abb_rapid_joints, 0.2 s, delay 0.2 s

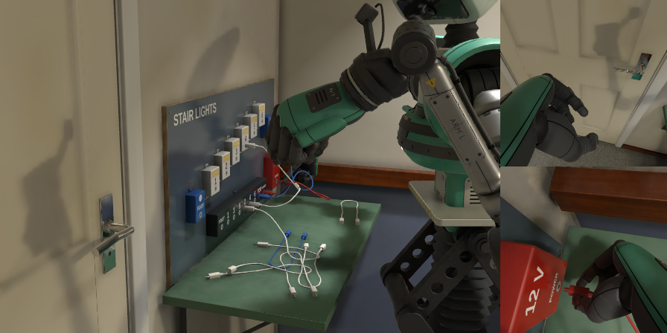R joints 69 92 -110 67 102 -22 103, 350 -734 884, 68 21 -70, -27 -82 -51, 2, tips 13 34 124, 16 57 125, 7 45 63, -10 43 55, -22 42 51. L joints -4 49 57 121 85 -101 33, 338 422 1219, 15 -56 -81, -96 -27 1, 14, tips 15 -26 124, 15 -67 125, 6 -43 74, -10 -41 66, -21 -39 60. Torso joints 355. Base. Camera 342 1215 1389, 7 -97 -23, -100 -7 1
T_ROB_R: MoveAbsJ [68.9,92.1,-110.2,66.5,101.8,-22.0,103.4], vmax, fine, tool0;
T_ROB_R: g_MoveTo 1.8;
T_ROB_R: Set_thumb [13.3,34.4,124.1];
T_ROB_R: Set_index [16.2,57.1,125.2];
T_ROB_R: Set_middle [6.7,45.3,62.6];
T_ROB_R: Set_ring [-10.3,43.2,55.4];
T_ROB_R: Set_little [-22.0,42.0,50.8];
T_ROB_L: MoveAbsJ [-3.7,48.7,57.5,120.8,85.1,-101.0,33.1], vmax, fine, tool0;
T_ROB_L: g_MoveTo 14.3;
T_ROB_L: Set_thumb [14.7,-26.1,124.2];
T_ROB_L: Set_index [15.0,-67.2,125.4];
T_ROB_L: Set_middle [6.0,-43.4,74.4];
T_ROB_L: Set_ring [-9.6,-40.5,66.2];
T_ROB_L: Set_little [-21.4,-39.1,59.7];
Set_torso [354.8];
Set_base [0.0,0.0,0.0];

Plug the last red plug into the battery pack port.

T_ROB_R: MoveAbsJ [69.1,90.7,-108.7,65.7,95.4,-25.4,111.6], vmax, fine, tool0;
T_ROB_R: g_MoveTo 0.0;
T_ROB_R: Set_thumb [14.9,45.2,120.8];
T_ROB_R: Set_index [18.0,45.9,121.1];
T_ROB_R: Set_middle [6.7,45.4,62.6];
T_ROB_R: Set_ring [-10.4,43.5,55.0];
T_ROB_R: Set_little [-21.6,41.9,50.9];
T_ROB_L: g_MoveTo 14.5;
T_ROB_L: Set_thumb [14.4,-26.7,124.5];
T_ROB_L: Set_index [14.7,-67.7,125.5];
T_ROB_L: Set_middle [5.8,-43.4,74.4];
T_ROB_L: Set_ring [-9.7,-40.8,66.3];
T_ROB_L: Set_little [-21.1,-39.1,59.0];
Set_base [0.1,0.0,0.0];
